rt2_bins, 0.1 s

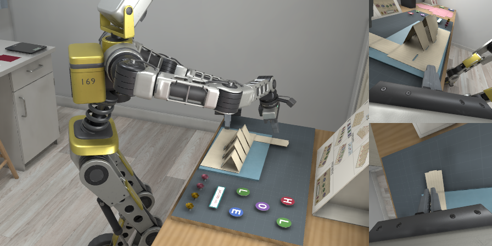R 622 -110 79, 35 6 -93, -49 -84 -24, 4. L 476 29 40, -31 -85 -44, -94 35 -1, 0. Base. Camera -120 -1441 817, 24 86 -44, 97 -26 3

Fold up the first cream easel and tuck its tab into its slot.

0 139 121 124 134 127 130 239 128 128 128 128 128 128 255 128 128 128
